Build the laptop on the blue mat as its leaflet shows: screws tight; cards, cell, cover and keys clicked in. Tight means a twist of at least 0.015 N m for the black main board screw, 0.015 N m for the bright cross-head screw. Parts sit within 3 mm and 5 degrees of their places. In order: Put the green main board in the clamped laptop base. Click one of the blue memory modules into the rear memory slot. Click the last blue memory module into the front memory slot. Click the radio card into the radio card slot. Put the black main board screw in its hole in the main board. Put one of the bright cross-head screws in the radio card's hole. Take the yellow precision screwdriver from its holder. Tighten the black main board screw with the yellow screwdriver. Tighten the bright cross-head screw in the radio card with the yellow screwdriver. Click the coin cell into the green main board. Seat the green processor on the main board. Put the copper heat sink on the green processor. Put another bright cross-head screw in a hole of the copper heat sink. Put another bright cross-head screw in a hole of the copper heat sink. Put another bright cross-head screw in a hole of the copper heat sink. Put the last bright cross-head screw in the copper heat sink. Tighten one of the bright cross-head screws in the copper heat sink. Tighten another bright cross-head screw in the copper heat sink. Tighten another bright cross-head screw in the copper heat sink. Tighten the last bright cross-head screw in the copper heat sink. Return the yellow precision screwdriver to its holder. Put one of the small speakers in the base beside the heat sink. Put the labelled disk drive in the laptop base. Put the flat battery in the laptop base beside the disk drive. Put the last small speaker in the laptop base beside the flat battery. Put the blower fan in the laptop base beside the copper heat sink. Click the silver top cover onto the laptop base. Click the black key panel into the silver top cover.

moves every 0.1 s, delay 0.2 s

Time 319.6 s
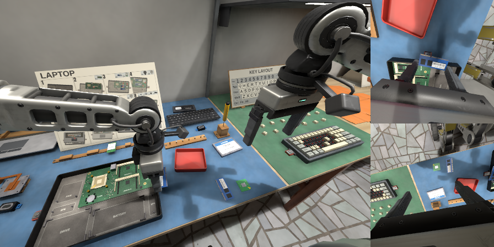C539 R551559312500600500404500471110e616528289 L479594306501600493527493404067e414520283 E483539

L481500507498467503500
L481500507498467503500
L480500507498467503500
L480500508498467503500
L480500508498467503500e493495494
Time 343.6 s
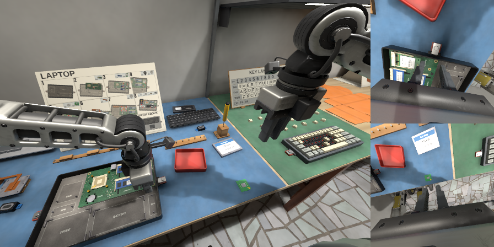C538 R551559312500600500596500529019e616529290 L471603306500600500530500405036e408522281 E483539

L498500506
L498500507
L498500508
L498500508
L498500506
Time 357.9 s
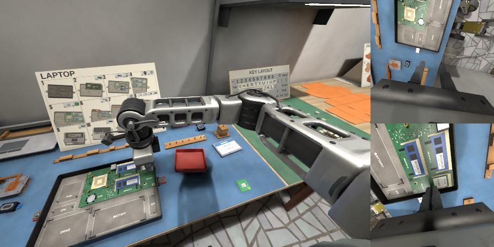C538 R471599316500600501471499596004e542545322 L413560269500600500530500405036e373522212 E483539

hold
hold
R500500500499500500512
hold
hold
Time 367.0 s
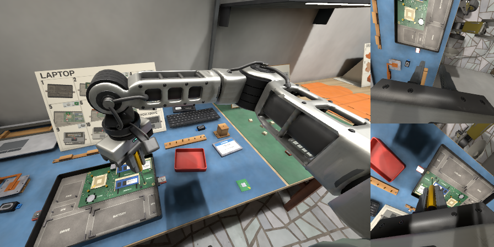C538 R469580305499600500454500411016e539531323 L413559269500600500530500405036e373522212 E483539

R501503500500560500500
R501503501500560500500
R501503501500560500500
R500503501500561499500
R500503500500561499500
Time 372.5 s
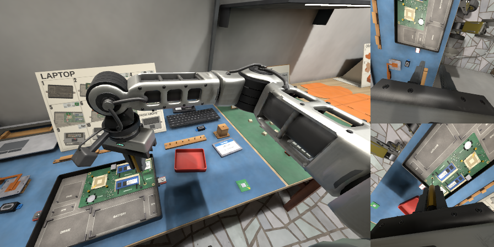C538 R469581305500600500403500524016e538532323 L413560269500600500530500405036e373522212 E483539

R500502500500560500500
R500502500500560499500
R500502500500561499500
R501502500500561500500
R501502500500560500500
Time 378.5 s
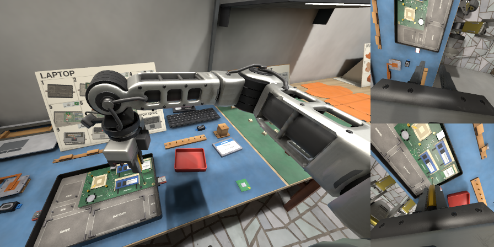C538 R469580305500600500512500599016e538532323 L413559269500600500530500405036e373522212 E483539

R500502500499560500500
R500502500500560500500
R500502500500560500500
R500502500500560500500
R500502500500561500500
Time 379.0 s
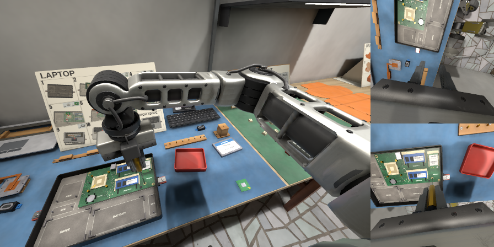C538 R469580305500600500595500532016e538532323 L413559269500600500530500405036e373522212 E483539

R500501500500557500500
R500499500500535500500
R500496500500509500500
R500495500500477500500
R500498500500453500500
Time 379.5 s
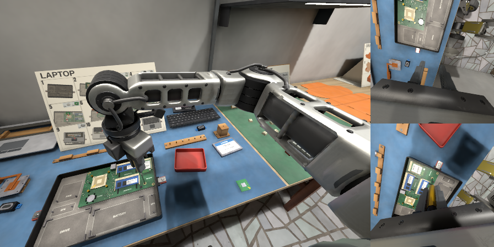C538 R469580305500600500580500440016e538532323 L413559269500600500530500405036e373522212 E483539

R500500500500443500500
R500500500500441500500
R500500500500440500500
R500500500500440500500
R500500500500441500500
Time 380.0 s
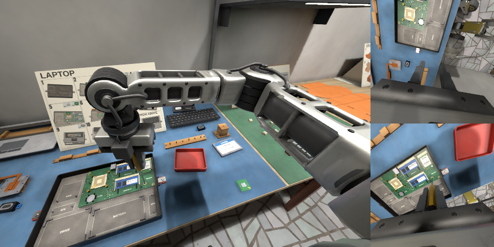C538 R469579305500600500599500514016e538532323 L413559269500600500530500405036e373522212 E483539

R500500500500441500500
R500500500500440500500
R500500500500440500500
R500500500500441500500
R500500500500441500500
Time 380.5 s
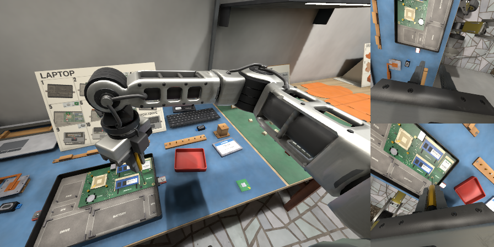C538 R469579305500600500530500595016e538532323 L413559269500600500530500405036e373522212 E483539

R500500500500440500500
R500500500500440500500
R500500500500440500500
R500500500500440500500
R500500500500441500500
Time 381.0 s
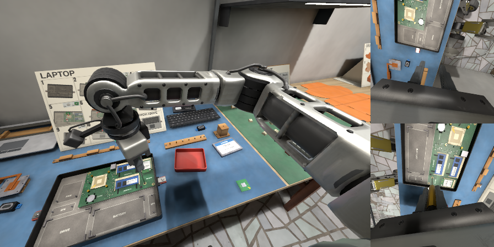C538 R469579305500600500428500569016e538532323 L413559269500600500530500405036e373522212 E483539

R500500500500441500500
R500499500500440500500
R500499500500440500500
R500500500500441500500
R500500500500445500500
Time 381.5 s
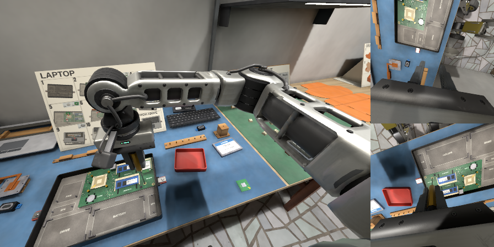C538 R469579305500600500406500465016e538533323 L413559269500600500530500405036e373522212 E483539

R500500501500465500500
R500500501500487499500
hold
hold
R500504499
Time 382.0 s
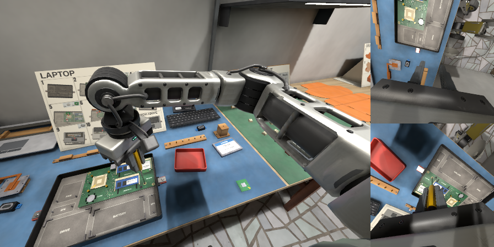C538 R469579306500600500456500410016e538533323 L413559269500600500530500405036e373522212 E483539

R500507499500504501500
R500505500500525501500
R500503500500547500500
R500503500500557500500
R500503500500560500500
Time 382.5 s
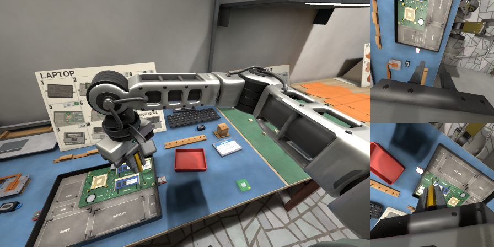C538 R469580305500600500443500418016e538533323 L413559269500600500530500405036e373522212 E483539

R500503500500561500500
R500503500500560500500
R500503500500560500500
R501503500500561500500
R501502500500561500500
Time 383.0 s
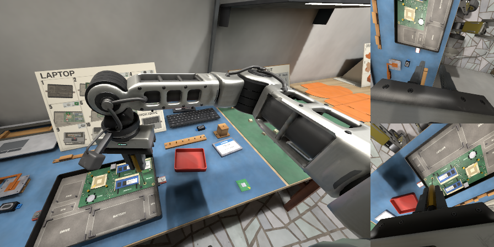C538 R468580305500600500401500513016e538533323 L413559269500600500530500405036e373522212 E483539

R500502500500560500500
R500502500500560500500
R500502500500560500500
R500502500500560500500
R500502500500561500500
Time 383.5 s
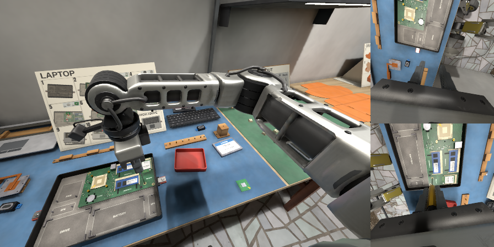C538 R468580305500600500469500595016e538533323 L413559269500600500530500405036e373522212 E483539

R500502500500561500500
R500502500500560500500
R500502500500560500500
R500502500500561500500
R500502500500561500500
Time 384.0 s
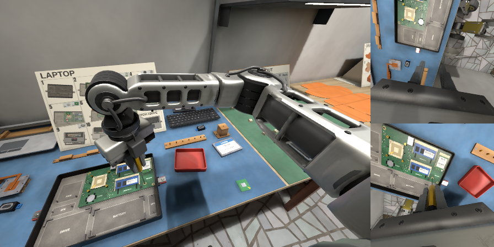C538 R468581305500600500572500570016e538534323 L413559269500600500530500405036e373522212 E483539

R500502500500560500500
R500502500500560500500
R500502500500556500500
R500499500500536500500
R500496500500509500500
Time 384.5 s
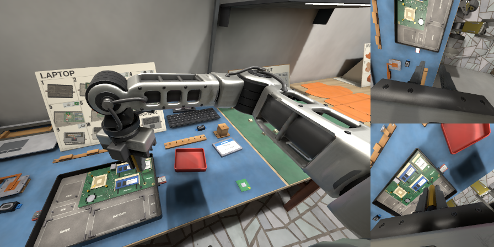C538 R468581305500600500594500466016e538534323 L413559269500600500530500405036e373522212 E483539

R500496500500478500500
R500498500500453500500
R500499500500443500500
R500500500500441500500
R500500500500440500500
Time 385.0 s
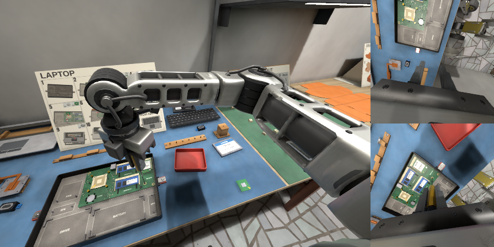C538 R468579305500600500596500470016e538533323 L413559269500600500530500405036e373522212 E483539

R500500500500440500500
R500500500500441500500
R500500500500441500500
R500500500500440500500
R501500500500440500500
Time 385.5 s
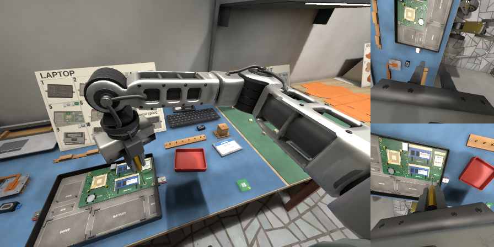C538 R468579305500600500569500573016e538533323 L413559269500600500530500405036e373522212 E483539

R501500500500441500500
R500500500500441500500
R500500500500440500500
R500500500500440500500
R500500500500440500500
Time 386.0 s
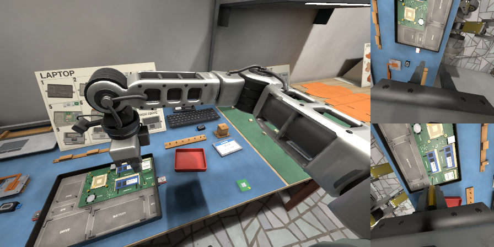C538 R469579305500600500465500594016e538533323 L413559269500600500530500405036e373522212 E483539

R500500500500440500500
R500500500500441500500
R500500500500441499500
R500500500500440499500
R500500500500440500500
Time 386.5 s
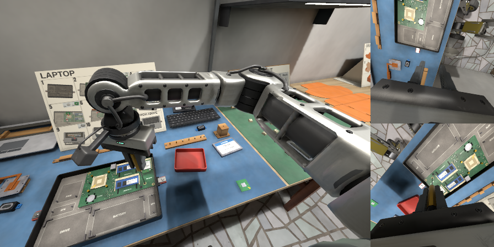C538 R469579305500600500402500520016e538533323 L413559269500600500530500405036e373522212 E483539

R500500500500440500500
R500500500500445500500
R500500500500465500500
hold
R500500500500498500500
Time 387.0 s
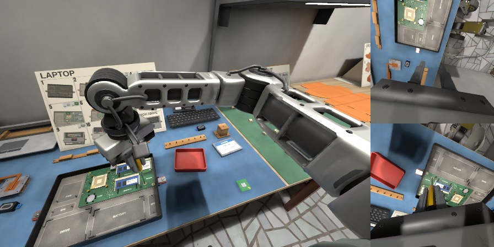C538 R469579305500600500446500416016e538533323 L413559269500600500530500405036e373522212 E483539

hold
hold
R500503500
R500506500500504500500
R500505500500525500500
R500502500500547500500
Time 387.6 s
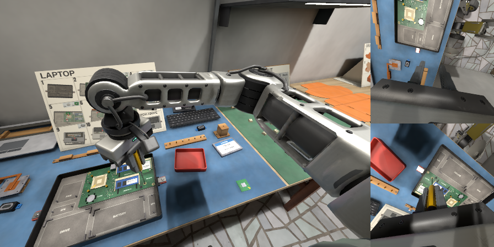C538 R469580305500600500456500410016e538533323 L413559269500600500530500405036e373522212 E483539

R500502500500558500500
R500502500500560500500
R500502500500560500500
R500502500500560500500
R500502500500560500500
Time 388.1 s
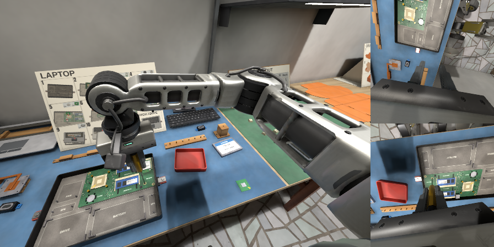C538 R469581305500600501405500469016e538534323 L413559269500600500530500405036e373522212 E483539

R500502500500560500500
R500502500500561500500
R500502500500561500500
R500502500500560500500
R500502500500560500500e501506500
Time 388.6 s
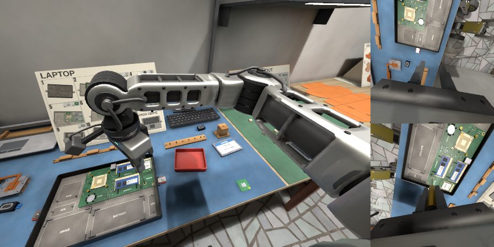C538 R468581305500600500431500572016e538534323 L413559269500600500530500405036e373522212 E483539

R500502500500560500500
R500502500500560500500
R500502500500561500500
R500502500500561500500
R500502500500560500500
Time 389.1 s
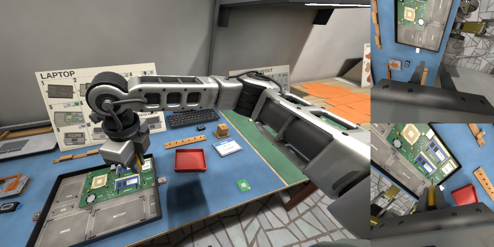C538 R468581305500600500534500594016e538536323 L413560269500600500530500405036e373522212 E483539

R500502500500560500500
R500502500500560500500
R500502500500560500500
R500502500500561500500
R500502500500557500500
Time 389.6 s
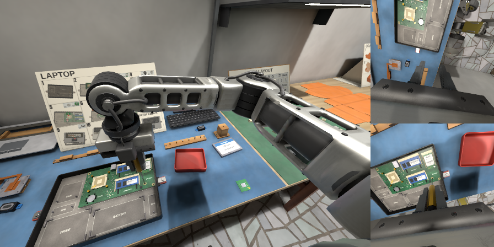C538 R468581305500600500599500510016e538536323 L413560269500600500530500405036e373522212 E483539

R500499500500535500500
R500496500500509500500
R500496500500478500500
R500498500500453500500
R500499500500443500500
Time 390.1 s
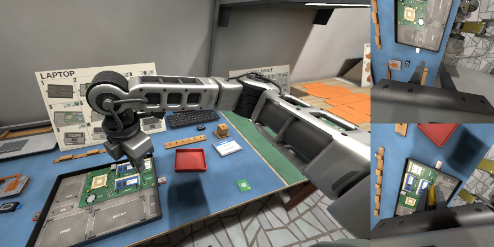C538 R469581305500600500580500440016e538536323 L413560269500600500530500405036e373522212 E483539

R500500500500441500500
R500500500500440500500
R500500500500440500500
R500500500500441500500
R500500500500441500500
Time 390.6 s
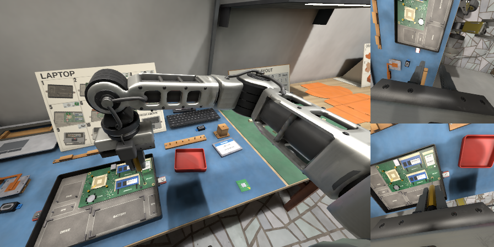C538 R469580305500600500593500536016e538535323 L413560269500600500530500405036e373522212 E483539

R500500500500440500500
R500500500500440500500
R500499500500440500500
R500499500500441500500
R500500500500441500500
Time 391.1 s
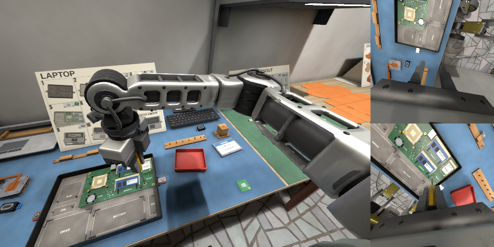C538 R469580305501600500509500600016e538535323 L413560269500600500530500405036e373522212 E483539

R500500500499440500500
R500500500499440500500
R500500500500441500500
R500500500500441500500
R500500500500440500500
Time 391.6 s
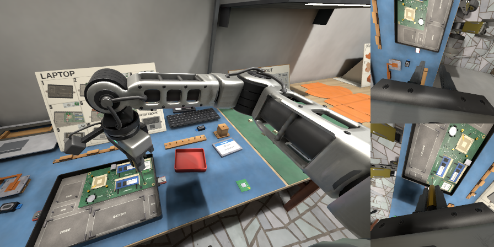C538 R469580305500600500420500561016e538534323 L413560269500600500530500405036e373522212 E483539

R500500500500440500500
R500500500500440500500
R500500500500440500500
R500500500500445500500
R500500500500465500500
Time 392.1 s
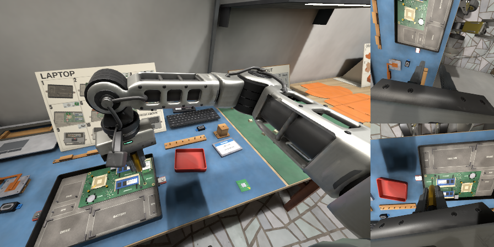C538 R469580305500600500411500455016e538534323 L413560269500600500530500405036e373522212 E483539

hold
R500500500500498500500
hold
hold
R500503500
R500506500500504500500
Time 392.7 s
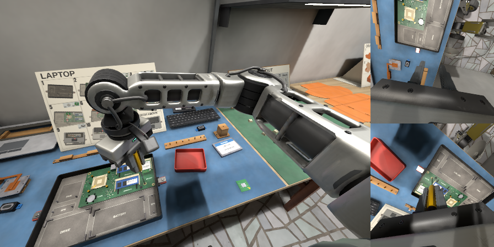C538 R469580305500600500456500410016e538534323 L413560269500600500530500405036e373522212 E483539

R501505501500525500500
R500502500500547500500
R500502500500558500500
R500502500500560500500
R500502500500560500500
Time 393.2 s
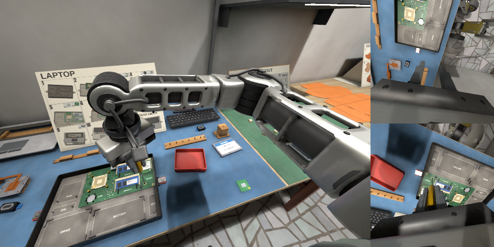C538 R469581305500600500427500431016e538535323 L413560269500600500530500405036e373522212 E483539

R500502500500560500500
R501502500500560500500e501507500
R501502500500560500500
R500502500499560500500
R500502500499560500500
